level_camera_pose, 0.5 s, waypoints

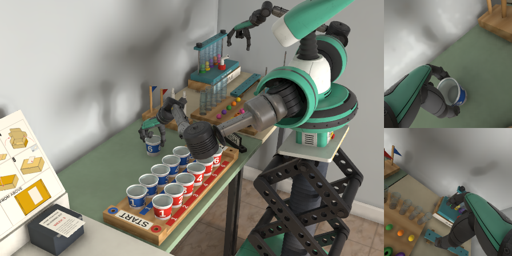R 238 689 2056, -5 100 3, -87 -6 49, 82, tips 15 -1 124, 24 95 125, 6 95 126, -10 41 66, -22 39 60. L -137 938 1571, 0 100 0, 87 0 -49, 64, tips 15 -7 125, 24 -86 126, 6 -87 126, -10 -40 66, -22 -39 60. Base. Camera 998, 1 49 87, 100 -2 0
R559672764495600503413494549082t500500500i500500500m500500500r500500500l500500500 L466735643500600500587500451064t500500500i500500500m500500500r500500500l500500500 B500500500

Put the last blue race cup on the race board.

Ri500500501 L466735643500600500587500451043t500488499i499508499m500509498r500500497l501500497
